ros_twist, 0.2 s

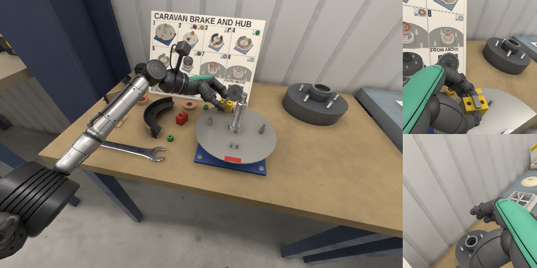R 443 -366 395, 86 5 -50, 13 -98 13, 96, tips 15 -12 123, 21 106 124, 4 106 125, -13 107 122, -28 104 102. L 589 -151 95, -44 -69 -57, -84 54 0, 18, tips 15 -30 124, 23 -63 125, 6 -63 125, -10 -40 62, -21 -39 56. Base. Head -8 32. Camera 202 -13 379, 67 -12 -73, -14 -99 4

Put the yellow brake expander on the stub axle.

right_twist: {linear: {x: 0.000, y: 0.000, z: 0.000}, angular: {x: 0.00, y: 0.00, z: 0.00}}
right_gripper: {position: 0.096}
right_thumb: {thumb_x: 0.000, thumb_y: 0.000, thumb_z: 0.000}
right_index: {index_x: 0.000, index_y: 0.000, index_z: 0.000}
right_middle: {middle_x: 0.000, middle_y: 0.000, middle_z: 0.000}
right_ring: {ring_x: 0.000, ring_y: 0.000, ring_z: 0.000}
right_little: {little_x: 0.000, little_y: 0.000, little_z: 0.000}
left_twist: {linear: {x: -0.021, y: -0.052, z: 0.067}, angular: {x: 0.05, y: 0.00, z: 0.38}}
left_gripper: {position: 0.004}
left_thumb: {thumb_x: 0.000, thumb_y: 0.000, thumb_z: 0.000}
left_index: {index_x: 0.000, index_y: 0.000, index_z: 0.000}
left_middle: {middle_x: 0.000, middle_y: 0.000, middle_z: 0.000}
left_ring: {ring_x: 0.000, ring_y: 0.000, ring_z: -0.008}
left_little: {little_x: 0.000, little_y: 0.000, little_z: 0.000}
cmd_vel: {linear: {x: 0.000, y: 0.000}, angular: {z: 0.00}}
head: {pan: 0.00, tilt: 0.00}
